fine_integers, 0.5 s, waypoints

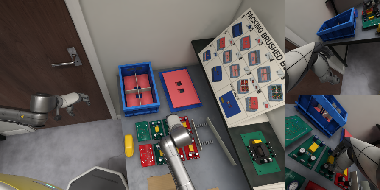R 533 -375 820, 8 -10 -99, 91 41 3, 16, tips 15 28 134, 16 73 136, 7 47 80, -11 43 71. L 478 122 900, -3 -5 -100, -88 47 0, 81, tips 11 -3 134, 25 -99 135, 7 -100 135, -12 -100 131. Base. Camera 187 -297 1766, 47 12 -88, 25 -97 0
53336,-37496,82027,16424,25325,-640,1603,1484,2791,13408,1626,7338,13560,675,4688,8049,-1068,4343,7104,47796,12226,89985,15906,-26474,484,8053,1078,-276,13367,2478,-9927,13522,675,-9972,13500,-1172,-9957,13137,0,0,0

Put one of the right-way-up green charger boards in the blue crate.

53328,-37506,82685,16420,25327,-647,0,1539,3720,13244,1769,6520,13327,682,4697,7476,-1067,4347,6550,47806,12209,89981,15905,-26472,485,8098,1043,-187,13363,2474,-9910,13517,672,-9991,13501,-1168,-9976,13136,-8,-6,-3
